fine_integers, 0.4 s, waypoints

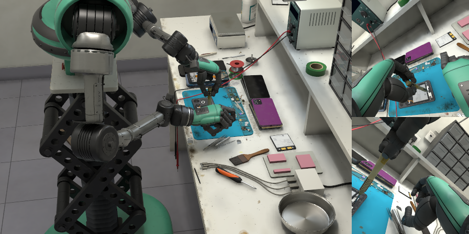R 398 -94 815, 62 1 -79, 79 2 62, 16, tips 17 25 106, 17 68 107, 6 44 74, -10 41 66, -21 39 60. L 356 7 889, 3 0 -100, -96 -27 -3, 5, tips 14 -37 124, 24 -57 125, 6 -57 125, -10 -43 56, -22 -42 51. Base. Camera 75 -1509 1888, 9 81 -58, 99 -12 -1
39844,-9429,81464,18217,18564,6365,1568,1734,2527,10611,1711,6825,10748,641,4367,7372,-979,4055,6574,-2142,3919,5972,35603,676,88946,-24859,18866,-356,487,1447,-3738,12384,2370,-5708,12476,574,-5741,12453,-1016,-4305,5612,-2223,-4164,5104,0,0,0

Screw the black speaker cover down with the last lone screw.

39841,-9426,81463,18217,18565,6365,1564,1737,2477,10673,1729,6829,10792,642,4370,7384,-980,4058,6586,-2130,3936,5950,35607,681,89236,-24859,18865,-358,0,1548,-5083,11935,2269,-5011,12277,574,-5193,12206,-1025,-4318,5597,-2165,-4185,5182,-15,2,1
